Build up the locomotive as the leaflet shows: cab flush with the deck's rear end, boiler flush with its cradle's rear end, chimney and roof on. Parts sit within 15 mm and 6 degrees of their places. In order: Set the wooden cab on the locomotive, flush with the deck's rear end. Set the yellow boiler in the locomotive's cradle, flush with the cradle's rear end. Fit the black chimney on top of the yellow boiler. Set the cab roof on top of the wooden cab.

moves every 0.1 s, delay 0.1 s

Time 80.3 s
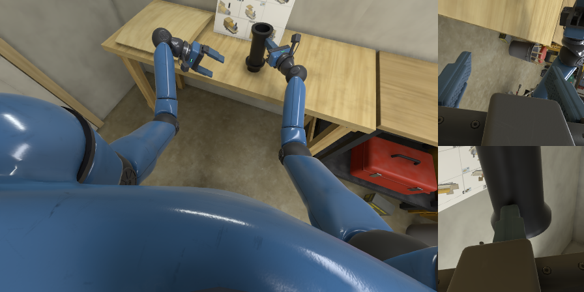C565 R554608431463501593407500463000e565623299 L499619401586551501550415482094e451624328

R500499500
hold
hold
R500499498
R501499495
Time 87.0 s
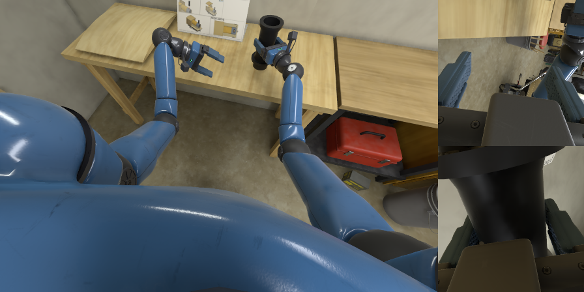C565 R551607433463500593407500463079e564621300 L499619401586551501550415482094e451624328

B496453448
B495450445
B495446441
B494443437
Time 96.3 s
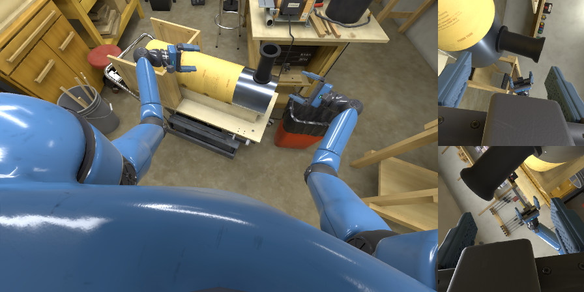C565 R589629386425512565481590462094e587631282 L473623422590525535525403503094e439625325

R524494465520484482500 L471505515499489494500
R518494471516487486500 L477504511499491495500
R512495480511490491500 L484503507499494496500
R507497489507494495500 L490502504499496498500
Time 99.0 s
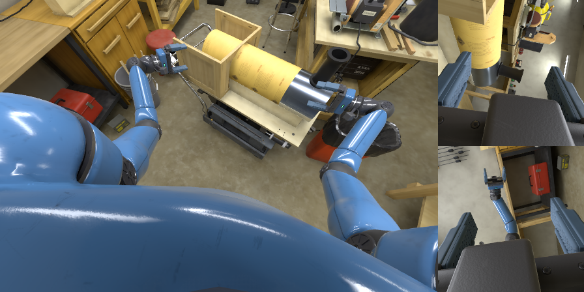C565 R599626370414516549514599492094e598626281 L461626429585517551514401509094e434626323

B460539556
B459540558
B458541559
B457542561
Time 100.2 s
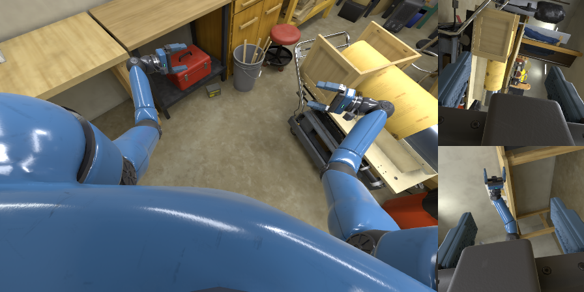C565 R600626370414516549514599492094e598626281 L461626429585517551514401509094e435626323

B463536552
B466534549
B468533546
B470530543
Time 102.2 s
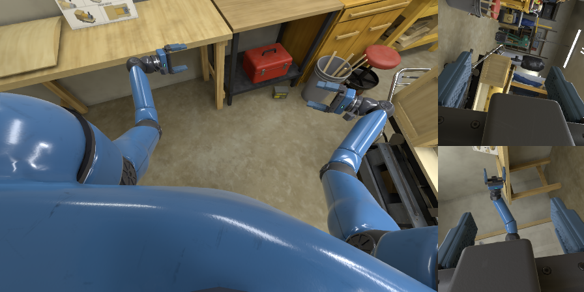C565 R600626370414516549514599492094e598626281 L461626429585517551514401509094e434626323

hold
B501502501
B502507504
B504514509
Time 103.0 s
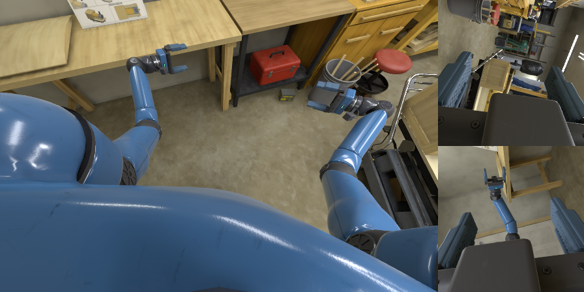C565 R599626370414516549514599492094e597626281 L461626429585517551514401509094e434626323

B511543526
B512548529
B513552532
B514556535
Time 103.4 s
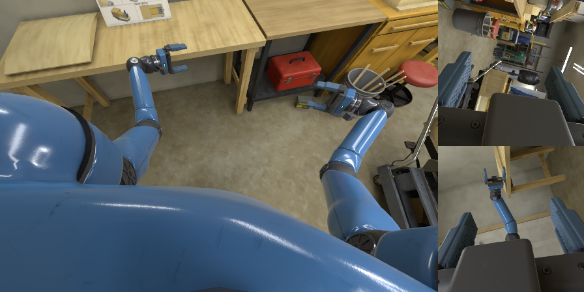C565 R599626370414516549514599492094e597626281 L460626429585517551514401509094e434626323

B515559537
B516562539
B516564540
B517567541
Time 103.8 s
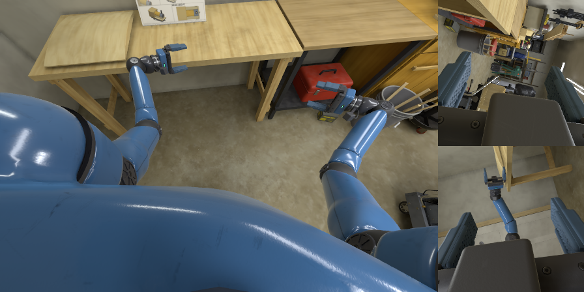C565 R599626370414516549514599492094e597626281 L461626429585517551514401509094e434626323

B517568542
B517568543
B516568543
B517568542
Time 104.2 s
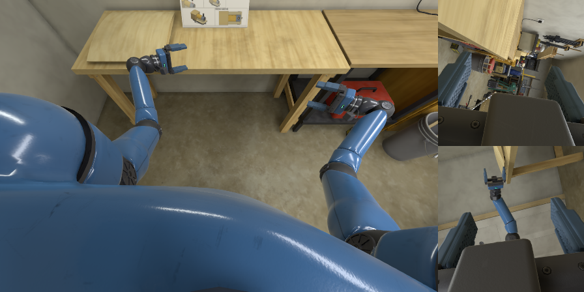C565 R599626370414516549514599492094e598626281 L461626429585517551514401509094e434626323

B517566541
B516564540
B515562539
B515559537
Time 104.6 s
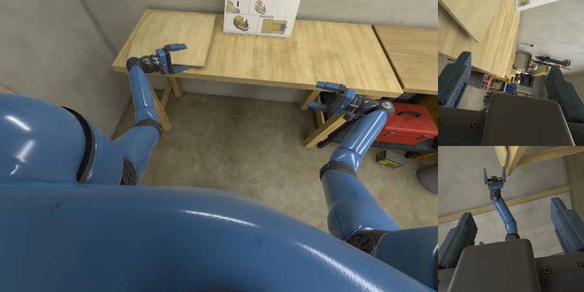C565 R599626370414516549514599492094e598626281 L461626428585517551514401509094e434626323

B514555535
B513551532
B512547529
B512542526
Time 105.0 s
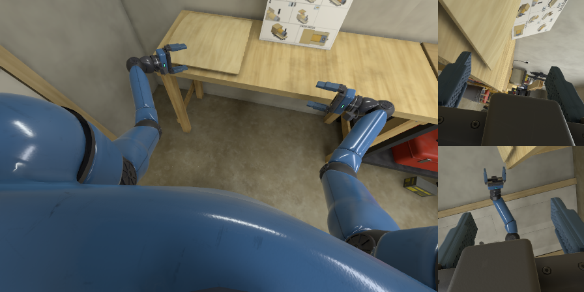C565 R600626370414516549514599492094e598626281 L461626428585517551514401509094e434626323

B510537523
B509532520
B507526516
B505519512
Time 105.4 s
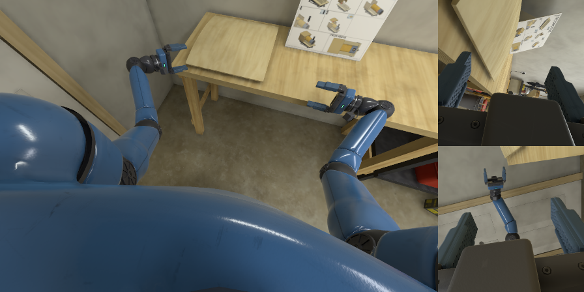C565 R600626370414516549514599492094e598626281 L461626428585517551514401509094e434626323

B503513508
B502506504
hold
hold
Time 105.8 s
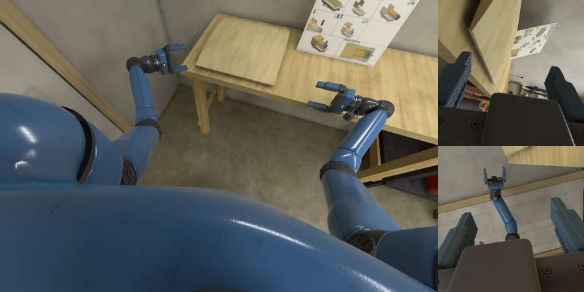C565 R600626370414516549514599492094e598626281 L461626429585516551514401509094e435626323

hold
hold
hold
hold
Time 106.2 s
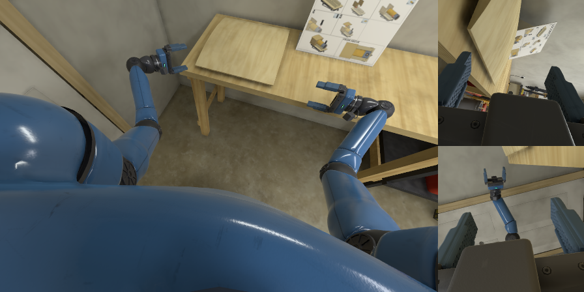C565 R599626370414516549514599492094e598626281 L461626429585517551514401509094e434626323

hold
hold
hold
B502502499
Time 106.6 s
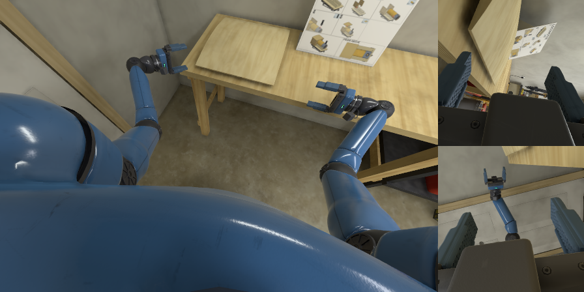C565 R599626370414516549514599492094e598626281 L461626429585517551514401509094e434626323

B505505497
B509509495
B512513492
B516517490
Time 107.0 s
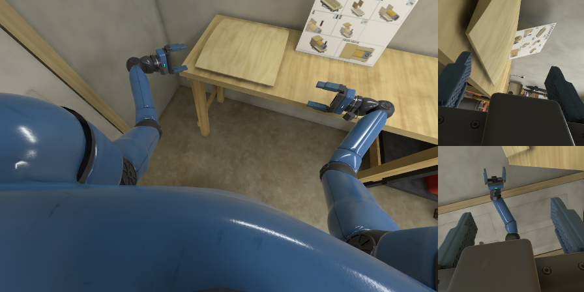C565 R599626370414516549514599492094e598626282 L461626429585517551514401509094e434626324

B519520488
B522523487
B524525485
B527528484
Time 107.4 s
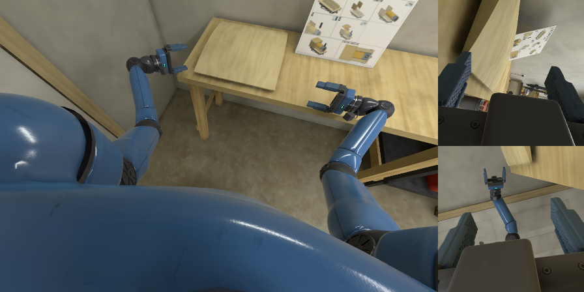C565 R599626370414516549514599492094e598626281 L461626429585517551514401509094e434626323

B529530482
B531532481
B533534480
B534535479
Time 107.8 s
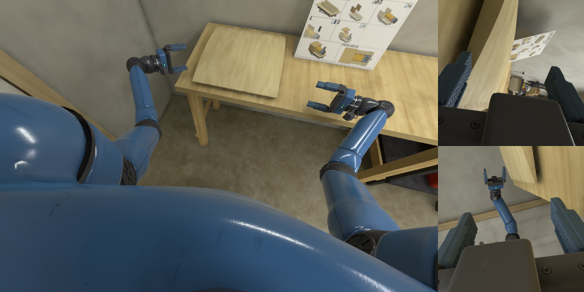C565 R599626370414516549514599492094e598626281 L461626429585517551514401509094e434626323

B535536478
B535536478
B535536479
B535536479
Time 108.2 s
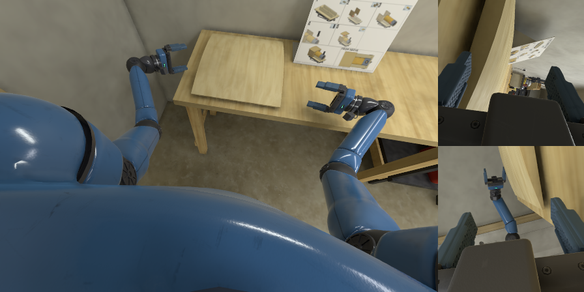C565 R599626370414516549514599492094e598626281 L461626429585517551514401509094e434626323

B535535479
B533534479
B532533480
B530531482
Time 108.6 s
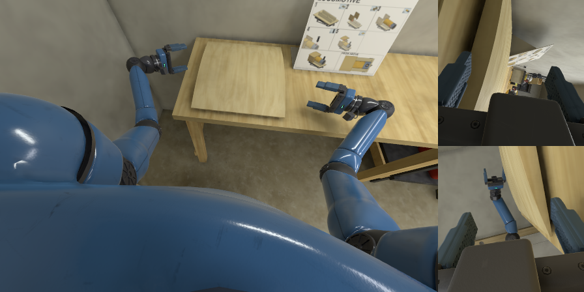C565 R599626370414516549514599492094e598626281 L461626429585517551514401509094e434626323

B528529483
B525527484
B523524485
B520521488
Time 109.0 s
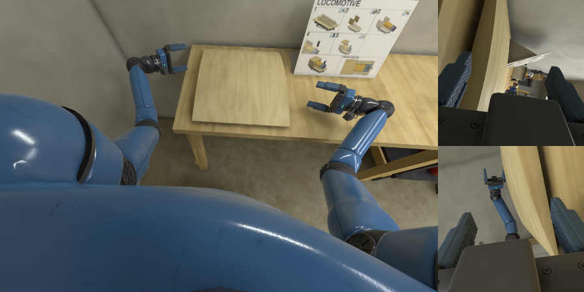C565 R599626370414516549514599492094e598626281 L461626429585517551514401509094e434626323

B517518490
B514514491
B511511493
B507507496
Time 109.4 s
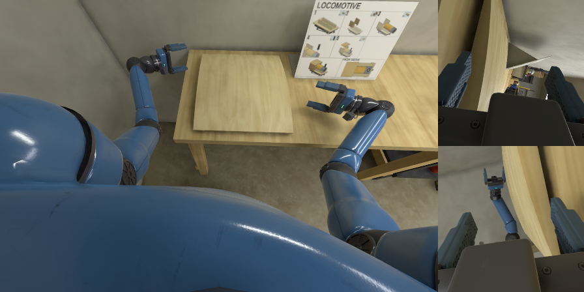C565 R600626370414516549514599492094e598626281 L461626428585517551514401509094e434626323

B503504498
hold
hold
hold
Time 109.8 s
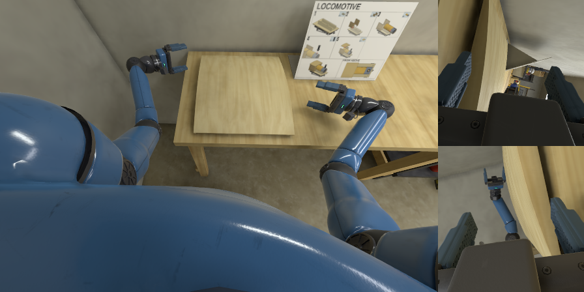C565 R599626370414516549514599492094e598626281 L461626429585517551514401509094e434626323

hold
hold
hold
hold
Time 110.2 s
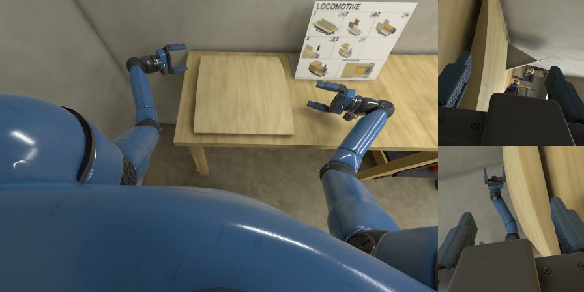C565 R599626370414516549514599492094e598626281 L461626429585517551514401509094e434626323

hold
R497501499 L503501499
R493502499 L506503499
R487504499 L510505499
R482507499 L514506499
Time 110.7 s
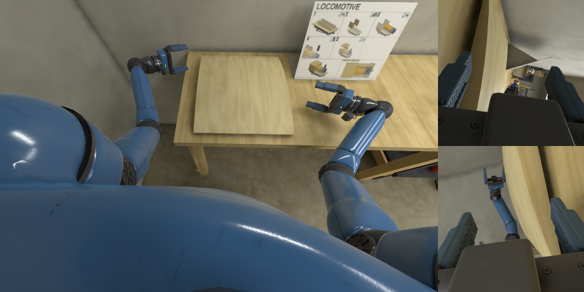C565 R598627370414516549514599492094e597627281 L462627428585517551514401509094e435627323

R478509498 L517508499
R477510498 L517509499
R481510499 L516510498
R485509499 L513510498
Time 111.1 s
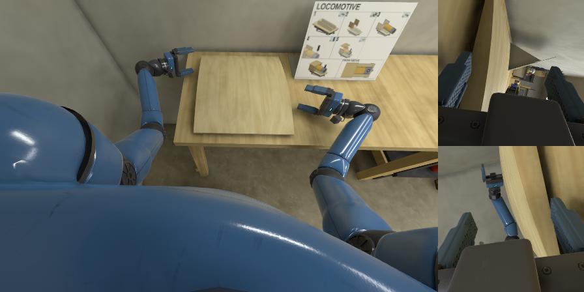C565 R589631369415516549514599492094e591632278 L469630428585517551514401509094e438629321

R488508499 L511508499
R490506500 L509506500
R490503500 L509503500
R490500500 L510501499501500499500
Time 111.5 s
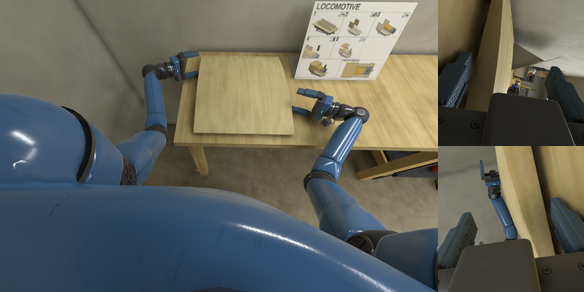C565 R583634369414516549514599492094e587635276 L474634428585517551514401509094e441630320

R491499500501500502500 L509498499501500498500
R493497500502500503500 L506497499502500497500
R497494499503500505500 L503494499503500495500
R499491498504500507500 L502491498503501493500
